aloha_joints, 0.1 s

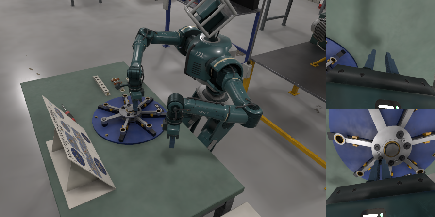R joints 104 -7 -110 66 -68 77 73, 477 92 97, 0 0 -100, -9 -100 0, 8. L joints 91 79 -82 103 92 -99 -1, 406 429 140, 0 0 -100, 42 91 0, 28. Torso joints 403. Base. Camera 765 1191 955, -30 -74 -60, -94 34 4
[1.588, 1.385, -1.433, 1.795, 1.610, -1.722, -0.018, 0.25, 1.823, -0.125, -1.926, 1.147, -1.178, 1.338, 1.268, 0.07, 0.403, 0.000, 0.000, 0.000]

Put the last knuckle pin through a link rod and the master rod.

[1.589, 1.386, -1.433, 1.796, 1.611, -1.722, -0.018, 0.25, 1.813, -0.126, -1.932, 1.147, -1.184, 1.329, 1.269, 0.00, 0.403, 0.000, 0.000, 0.000]
